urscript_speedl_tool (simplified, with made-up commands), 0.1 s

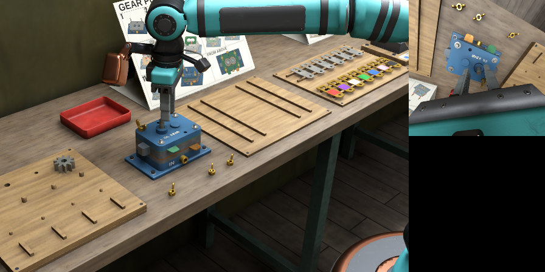R -63 661 1170, 0 100 -1, -18 -1 -98, 32. Camera 795, 2 53 85, 100 -3 0

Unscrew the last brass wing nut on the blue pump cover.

speedl(in_tool([-0.134, 0.058, 0.093, 0.00, 0.01, 1.01]), a=5)
rq_move(180)
